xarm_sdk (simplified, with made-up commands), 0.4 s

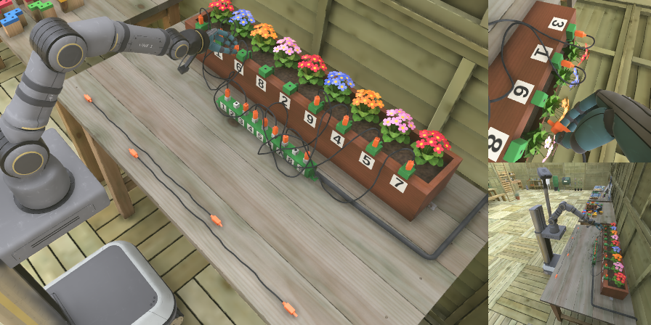R 691 -1 220, 67 -52 -53, 65 76 7, 8, tips 13 28 104, 17 49 105, 3 49 105. Base. Camera 22 -801 1035, 40 45 -79, 75 -66 0
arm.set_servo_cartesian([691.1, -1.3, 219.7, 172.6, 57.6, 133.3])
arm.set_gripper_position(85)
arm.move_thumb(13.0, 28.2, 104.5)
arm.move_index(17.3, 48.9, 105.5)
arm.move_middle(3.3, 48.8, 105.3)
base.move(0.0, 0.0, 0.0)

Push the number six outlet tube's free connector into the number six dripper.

arm.set_servo_cartesian([748.8, 34.0, 207.4, 183.7, 71.7, 149.5])
arm.set_gripper_position(0)
arm.move_thumb(14.8, 44.9, 98.5)
arm.move_index(16.8, 37.9, 101.4)
arm.move_middle(3.6, 43.1, 103.0)
base.move(0.0, -0.1, 0.0)
